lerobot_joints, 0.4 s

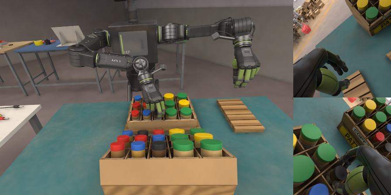R joints 88 4 -99 90 52 -64 73, 491 130 878, 1 3 -100, 91 42 3, 37, tips 15 21 124, 24 73 125, 6 73 126, -10 42 59, -22 40 53. L joints 115 83 -104 99 84 -64 17, 481 457 1004, 0 -1 -100, -100 0 0, 15, tips 15 -32 124, 24 -62 126, 7 -62 125, -10 -41 66, -21 -39 59. Torso joints 373. Base. Camera 1088 138 1317, -85 -7 -51, -4 100 -7
{"right_j1.pos": 88.2, "right_j2.pos": 4.3, "right_j3.pos": -99.0, "right_j4.pos": 89.9, "right_j5.pos": 51.6, "right_j6.pos": -64.0, "right_j7.pos": 73.1, "right_grip.pos": 39, "right_thumb_x.pos": 15.3, "right_thumb_y.pos": 20.5, "right_thumb_z.pos": 123.9, "right_index_x.pos": 23.8, "right_index_y.pos": 72.8, "right_index_z.pos": 125.5, "right_middle_x.pos": 6.0, "right_middle_y.pos": 72.6, "right_middle_z.pos": 125.7, "right_ring_x.pos": -9.9, "right_ring_y.pos": 41.9, "right_ring_z.pos": 58.6, "right_little_x.pos": -22.1, "right_little_y.pos": 40.4, "right_little_z.pos": 53.3, "left_j1.pos": 114.5, "left_j2.pos": 83.4, "left_j3.pos": -103.9, "left_j4.pos": 99.4, "left_j5.pos": 84.3, "left_j6.pos": -64.5, "left_j7.pos": 17.3, "left_grip.pos": 15, "left_thumb_x.pos": 15.0, "left_thumb_y.pos": -31.8, "left_thumb_z.pos": 124.2, "left_index_x.pos": 24.0, "left_index_y.pos": -61.7, "left_index_z.pos": 125.6, "left_middle_x.pos": 6.7, "left_middle_y.pos": -61.6, "left_middle_z.pos": 125.3, "left_ring_x.pos": -10.2, "left_ring_y.pos": -40.6, "left_ring_z.pos": 66.0, "left_little_x.pos": -21.4, "left_little_y.pos": -38.8, "left_little_z.pos": 59.3, "t1.pos": 372.9, "forward.pos": 0.0, "left.pos": 0.0, "turn_left.pos": 0.0}

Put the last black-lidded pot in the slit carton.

{"right_j1.pos": 94.2, "right_j2.pos": 5.9, "right_j3.pos": -93.4, "right_j4.pos": 92.3, "right_j5.pos": 59.0, "right_j6.pos": -68.8, "right_j7.pos": 69.1, "right_grip.pos": 39, "right_thumb_x.pos": 15.3, "right_thumb_y.pos": 21.2, "right_thumb_z.pos": 124.4, "right_index_x.pos": 23.8, "right_index_y.pos": 72.8, "right_index_z.pos": 125.5, "right_middle_x.pos": 6.0, "right_middle_y.pos": 73.0, "right_middle_z.pos": 125.6, "right_ring_x.pos": -9.9, "right_ring_y.pos": 41.6, "right_ring_z.pos": 64.0, "right_little_x.pos": -21.9, "right_little_y.pos": 40.2, "right_little_z.pos": 57.4, "left_j1.pos": 114.2, "left_j2.pos": 83.6, "left_j3.pos": -104.1, "left_j4.pos": 99.6, "left_j5.pos": 84.1, "left_j6.pos": -63.9, "left_j7.pos": 17.5, "left_grip.pos": 15, "left_thumb_x.pos": 15.0, "left_thumb_y.pos": -31.8, "left_thumb_z.pos": 124.4, "left_index_x.pos": 23.9, "left_index_y.pos": -62.3, "left_index_z.pos": 125.7, "left_middle_x.pos": 7.3, "left_middle_y.pos": -62.0, "left_middle_z.pos": 124.4, "left_ring_x.pos": -10.3, "left_ring_y.pos": -40.5, "left_ring_z.pos": 65.0, "left_little_x.pos": -20.6, "left_little_y.pos": -39.0, "left_little_z.pos": 59.5, "t1.pos": 376.8, "forward.pos": 0.1, "left.pos": 0.0, "turn_left.pos": 0.0}
